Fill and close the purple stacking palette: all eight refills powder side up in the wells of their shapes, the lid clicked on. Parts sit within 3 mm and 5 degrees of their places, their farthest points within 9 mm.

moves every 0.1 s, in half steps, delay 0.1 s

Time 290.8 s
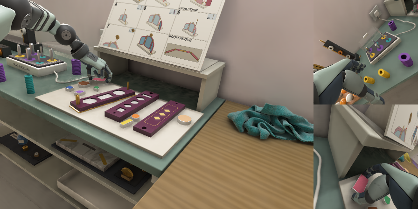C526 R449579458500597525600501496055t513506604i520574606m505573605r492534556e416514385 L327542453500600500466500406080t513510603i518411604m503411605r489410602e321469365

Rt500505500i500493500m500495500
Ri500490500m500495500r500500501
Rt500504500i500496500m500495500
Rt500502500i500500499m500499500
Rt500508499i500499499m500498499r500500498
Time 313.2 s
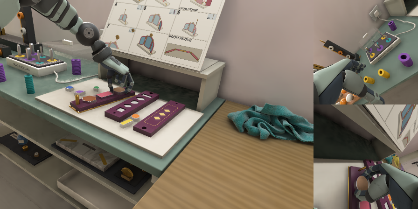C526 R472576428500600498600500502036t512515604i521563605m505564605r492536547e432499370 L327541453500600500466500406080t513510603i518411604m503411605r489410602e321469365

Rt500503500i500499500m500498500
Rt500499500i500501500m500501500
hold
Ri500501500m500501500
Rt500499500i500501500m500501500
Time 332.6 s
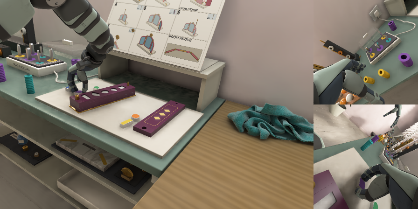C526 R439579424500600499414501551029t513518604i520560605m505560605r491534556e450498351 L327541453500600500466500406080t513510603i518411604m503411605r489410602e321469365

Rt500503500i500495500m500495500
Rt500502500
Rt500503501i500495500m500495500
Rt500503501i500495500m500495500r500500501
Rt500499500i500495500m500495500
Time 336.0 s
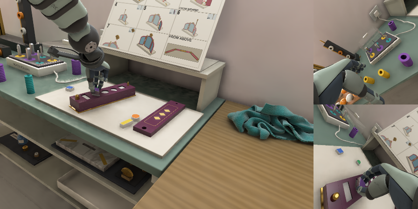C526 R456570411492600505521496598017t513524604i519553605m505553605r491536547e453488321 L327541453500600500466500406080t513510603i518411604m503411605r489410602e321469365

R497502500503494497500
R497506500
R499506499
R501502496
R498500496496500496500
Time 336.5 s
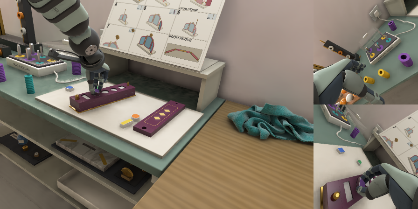C526 R456571411493600506518495598017t513524604i519553605m505553605r491536547e454489322 L327541453500600500466500406080t513510603i518411604m503411605r489410602e321469365

R494502500489500488500
R495502503488500487500
R496500502
hold
hold
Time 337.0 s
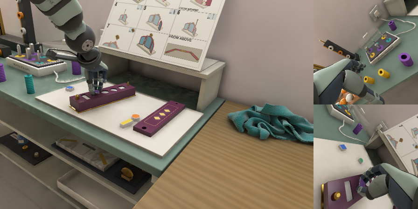C526 R456572411500600499518500598017t513524604i519553605m505553605r491536547e450486326 L327542453500600500466500406080t513510603i518411604m503411605r489410602e321469365

hold
Rt500506499i500497500m500497499
Rt501500500i500499500m500499500
Rt500499500i500501500m500501500
hold
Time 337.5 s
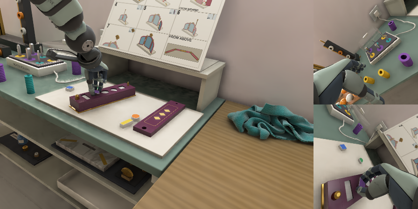C526 R456572411500600500518500598018t513523604i520553606m505553606r491536547e450486326 L327541453500600500466500406080t513510603i518411604m503411605r489410602e321469365

Rt500500499i500501500m500502500
Rt500499500i500502500
Rt500496500i500504500m500504500
R499496499
R499490499t500498500i500503500m500504500r500499502
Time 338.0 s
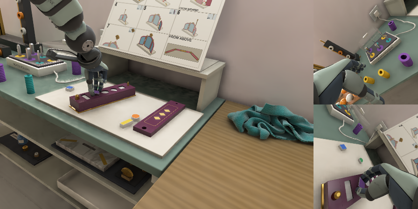C526 R456572411500600500518500598025t513520604i520557605m505556606r491536547e450486326 L327541453500600500466500406080t513510603i518411604m503411605r489410602e321469365

R497484500i500502500m500503500r500499504
R495478509500506500500r500499504
R493476520499512499500i500502500r500499505
R490486542499520499500r500499505
R485496562500530500500
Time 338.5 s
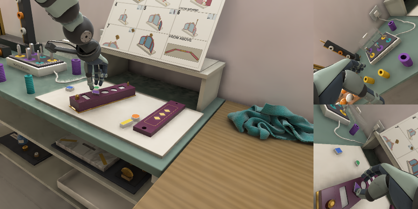C526 R455567413500600499523501597029t513518604i520560605m505560606r491534551e447484328 L327541453500600500466500406080t513510603i518411604m503411605r489410602e321469365

R482508578500538500500r500500502
R481516582500542500500
R481524569501536501500
R484530550501526501500
R490524526500514500500
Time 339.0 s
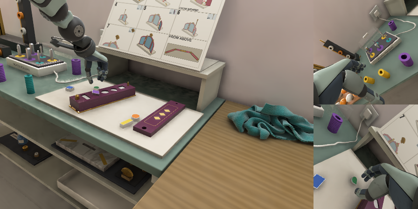C526 R451571433500600498554502584030t513518604i520561605m505560606r491534555e436485352 L327542454500600500466500406080t513510603i518411604m503411605r489410602e321469365

R498512509
R500504500501502499500
hold
R499500499
hold
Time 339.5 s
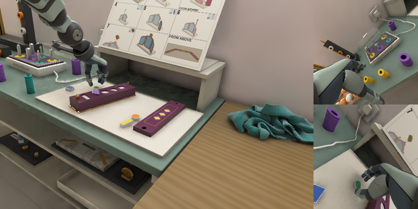C526 R450575437500600499560501580030t513518604i520561605m505560606r491534555e433488358 L327541453500600500466500406080t513510603i518411604m503411605r489410602e321469365

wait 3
R499504499
R500510500
R500516500499500501500
R500518500t500501500i500498500m500497499
R499514499i500499500m500498499
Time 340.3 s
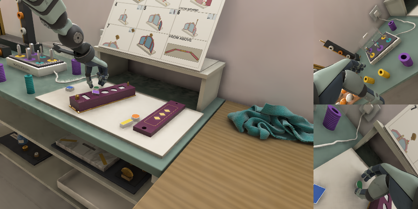C526 R451577437500600498559502580030t513518604i520561605m505560606r491534555e433489359 L327541453500600500466500406080t513510603i518411604m503411605r489410602e321469365

R499506499t500506499i500497499m500496499r500500499
Rt500502500i500498500m500499500r500500501
R499498499t500502500i500498500m500499500r500500501
Rt500505499i500497499m500498499r500501499
Rt500501500i500498500m500498500r500501500
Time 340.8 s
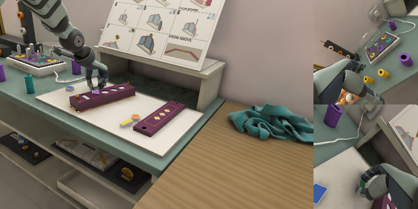C526 R451579437499600498559502580023t513522604i520558605m505557605r491534556e434490360 L327541453500600500466500406080t513510603i518411604m503411605r489410602e321469365

Rt499503501i500496501m500496501
Ri500497501r500499501
Rt500503500i500495500m500496500
Rt500499500i500493500m500500499
Rt500502499i500497499m500499499
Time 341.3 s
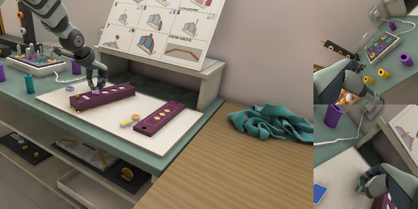C526 R451579437499600498559502580017t513524605i520553606m505553606r491534556e434490360 L327541453500600500466500406080t513510603i518411604m503411605r489410602e321469365

Rt501507498m500497499r500500499
Rt501513497i499498498m500495499r500500497
Rt501510498m500496499
Rt501510498i499496499
R499492499t501509498m500495498r500500498
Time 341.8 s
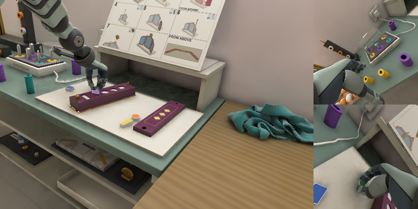C526 R451579437499600498559502580015t513525604i520552605m505553605r491533553e434490360 L327541453500600500466500406080t513510603i518411604m503411605r489410602e321469365

R500482497r500500498
R507466493503498500500i499495499r500500498
R515454484504496501500r500500498
R530452473506490505500t500510497m500494498r500500498
R545458462507486507500r500501498
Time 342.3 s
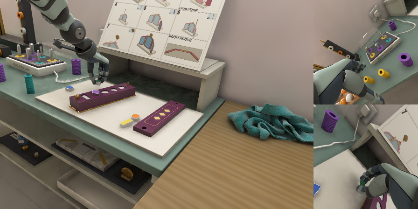C526 R453571435498600500557501582015t513525605i520552606m505553605r492533550e435487355 L327541453500600500466500406080t513510603i518411604m503411605r489410602e321469365

R554474454509484508500r500501498
R558490453510482509500
R550502459509486508500i500495498r500501499
R534510468506490505500
R517510483504494504500t501511497i499494498r500501499
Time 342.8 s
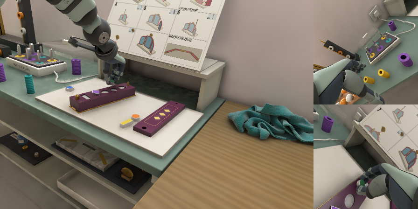C526 R467568424490599508545497589014t513525604i520552605m505553605r491535548e449488336 L327541453500600500466500406080t513510603i518411604m503411605r489410602e321469365

R507506493m499493497r500501499e516514491
Rt501512496
R499500499
hold
hold
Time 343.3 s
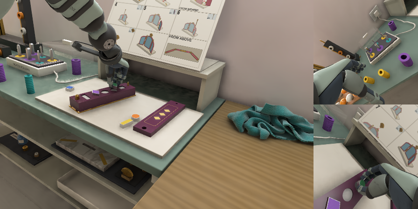C526 R468569423488599509543497590014t513526604i520552605m505552605r491536547e453490333 L327541453500600500466500406080t513510603i518411604m503411605r489410602e321469365

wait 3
R496498499499498499500
R496500499498498496500
R496504499
R496506499
R499506499
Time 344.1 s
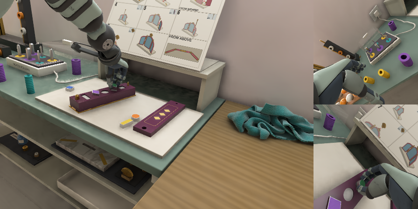C526 R468570423490599508543497590014t513526604i520552605m505552605r491536547e452490334 L327541453500600500466500406080t513510603i518411604m503411605r489410602e321469365

R501502496
R500500497494500492500
R493502502483500483500
R492504503482500481500
R493500502491500489500
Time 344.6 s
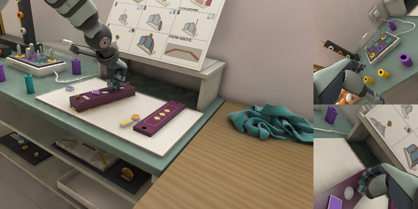C526 R468571422496600502542499591014t513526604i520552605m505552605r491536547e449488338 L327541453500600500466500406080t513510603i518411604m503411605r489410602e321469365

R499498499497500497500
R500498497
hold
Rt500506498i500497499m500496498
R499498499500498500500t500499500i500499500m500499500
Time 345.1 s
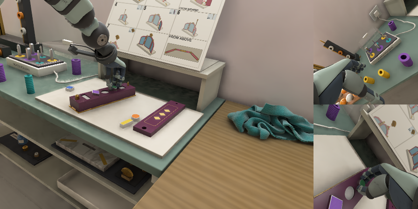C526 R468572423501600498542502591014t513526604i520552605m505552605r491536547e446487340 L327541453500600500466500406080t513510603i518411604m503411605r489410602e321469365

Ri500501500m500501500
Rm500501500
Rt500499500i500502500m500501500
R499498499501502499500m500501500
Rt500495500i500506500m500506500
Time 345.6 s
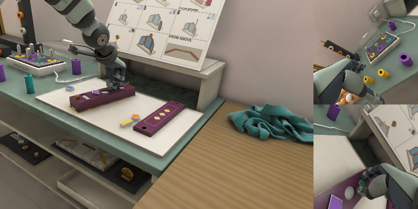C526 R468572423501600498542502591018t513523604i520554605m505554605r491536547e447487340 L327541453500600500466500406080t513510603i518411604m503411605r489410602e321469365

R497498497500500500500i500507500r500499504
R497496497t500497500i500505500
R499492499m501501500r500499504
R493486502r500499504
R482480502i500499500r500499504
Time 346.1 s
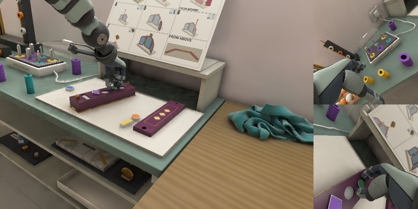C526 R468571423501600498542502591028t513519604i520560606m505560605r491535551e446487340 L327541453500600500466500406080t513510603i518411604m503411605r489410602e321469365

R462482506500498500500t500498500i500501500m500502500
R441490512500496500500r500500502
R420496517500494500500
R402500523501492501500
R396504523501492501500
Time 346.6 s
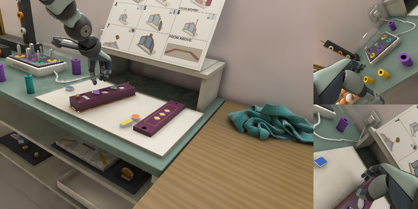C526 R453568426501600498539501592031t512518604i520561606m505561605r492534555e441483342 L327541453500600500466500406080t513510603i518411604m503411605r489410602e321469365

R398512521500492503500
R413518519500494503500
R434524514500496500500
R458522508500496500500
R479516503
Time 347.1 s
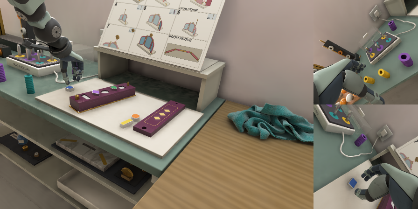C526 R430573432500600498533502594031t512517604i520561606m505561605r492534555e431482352 L327542453500600500466500406080t513510603i518411604m503411605r489410602e321469365

R492506500
hold
R500500497
hold
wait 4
R499504499
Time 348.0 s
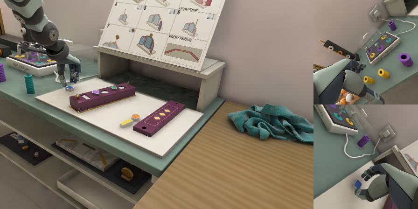C526 R428575432500600498533502594031t512517604i520561606m505561605r492534555e430483354 L327541453500600500466500406080t513510603i518411604m503411605r489410602e321469365

R499510499
R499516499
R499518499t500502500i500497500m500498500
R499512499i500498500m500499500
R499506499t501506499i500496499m500497499r500500499
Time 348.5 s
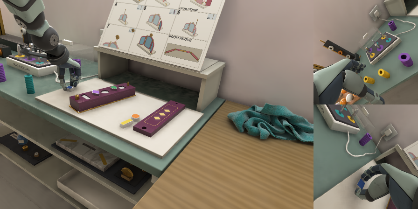C526 R428579432500600498533502594029t513518604i520560606m505561605r492534555e430484356 L327541453500600500466500406080t513510603i518411604m503411605r489410602e321469365

Rt500502500i500497500m500497500r500500501
R501500499t500504500i500495500m500495500
Rm500496500r500500501
Rt500503500i500495500m500495500
R499498499t500499500i500498500m500495500
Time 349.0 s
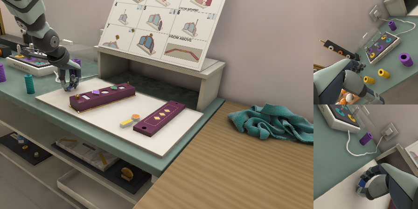C526 R428579432500600498533502594020t513522604i520555606m505556605r492534556e430485356 L327541453500600500466500406080t513510603i518411604m503411605r489410602e321469365

Rt500501500m500499500
Rt500506499i499497499m500499499r500500499
Rt501512497i499496498m500498498r500500497
Rt501513496i499495498m500496498
Rt501512497
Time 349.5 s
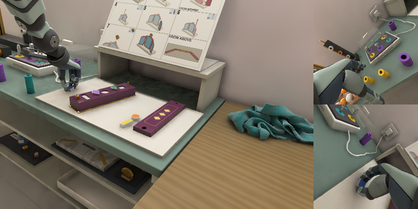C526 R428579432500600498533502594018t513524604i520553605m505554605r492534554e430485356 L327541453500600500466500406080t513510603i518411604m503411605r489410602e321469365

R499492499i499493498m500494498r500500498
R501482499r500500498e508500491
R510468498503494500500r500500498e516496479
R522458496503484500500
R544452493503468497500m499495498r500500498
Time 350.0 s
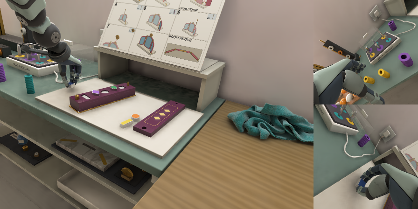C526 R430574432500600499529501596017t513524604i520553605m506554605r492534551e432484354 L327541453500600500466500406080t513510603i518411604m503411605r489410602e321469365

R566456492503452494500
R587468492504438496500
R601480491507428495500r500501498
R607492491508422494500
R604498491508424494500
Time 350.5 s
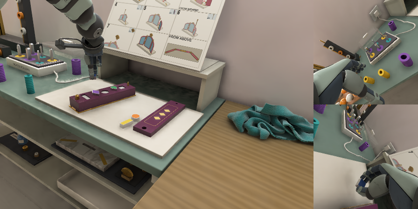C526 R452566431502600505475496597017t513524604i520553605m505554605r492535549e447488341 L327541453500600500466500406080t513510603i518411604m503411605r489410602e321469365

R592502491507434495500
R575504491507444498500r500501499
R552510493504462498500
R529514494501478499500
R510510498500490500500
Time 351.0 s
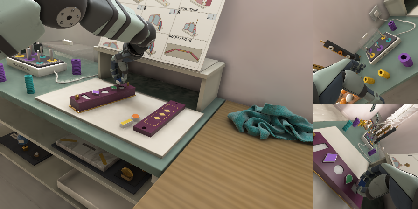C526 R473568429501599511432492573017t513524604i520553605m505554605r491536547e458504345 L327541453500600500466500406080t513510603i518411604m503411605r489410602e321469365

R499504499
R496500499
hold
R499500499
hold
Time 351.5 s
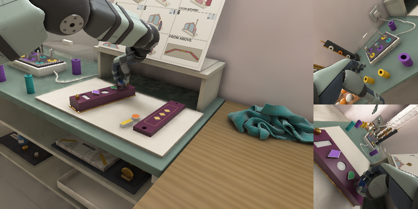C526 R474569429500599511429492570017t513524604i520553605m505554605r491536547e459507347 L327541453500600500466500406080t513510603i518411604m503411605r489410602e321469365

hold
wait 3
R496500499497502500500
R496500499496506502500
R497500500496506502500
R499502499497504500500
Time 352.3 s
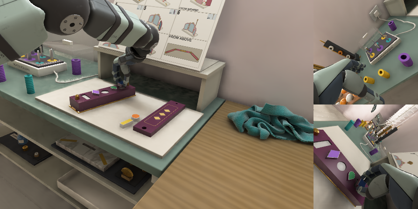C526 R474570429499600509431493572017t513524604i520553605m505554605r491536547e458507347 L327541453500600500466500406080t513510603i518411604m503411605r489410602e321469365

R497506497
R497506497
R498502496
R498500496493500499500
R499500501480500498500
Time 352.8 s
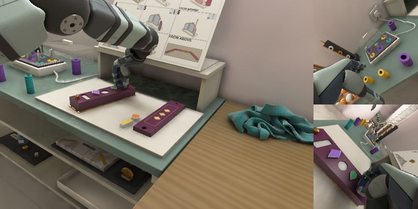C526 R474571429499600508432494573017t513524604i520553605m505554605r491536547e458507347 L327541453500600500466500406080t513510603i518411604m503411605r489410602e321469365

R496502504477500498500
hold
R499498499497500500500
hold
hold
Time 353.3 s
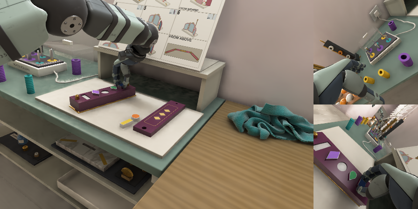C526 R474572429500600495431503573017t512524604i520553605m505554605r491536547e456509353 L327541453500600500466500406080t513510603i518411604m503411605r489410602e321469365

hold
Rt500506498i500497499m500497499
Rt500501500i500500501m500499500
Rt500499500i500501500m500501500
Ri500501500
Rt500499500i500501500m500501500
